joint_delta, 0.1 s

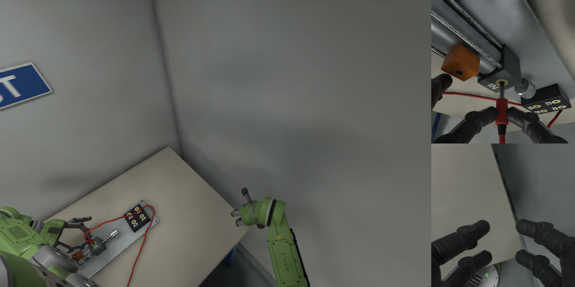R joints -10 -32 34 103 158 98 -139, 428 -97 119, 37 21 -91, 50 -87 0, 26, tips 18 -21 146, 18 21 146, -18 21 146, -18 -20 146. L joints 64 16 36 32 138 149 -117, 313 505 96, 6 -57 -82, 100 9 1, 126, tips 18 87 139, 18 -62 150, -18 -12 146, -18 11 146. Torso joints 845. Base. Camera 111 5 871, 68 2 -73, 3 -100 0

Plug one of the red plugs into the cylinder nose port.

R500500500500500500500501t500500500i500500500m500500500r500500500 L500506486504508489508500i500500500m500536477r500465477 B500500500
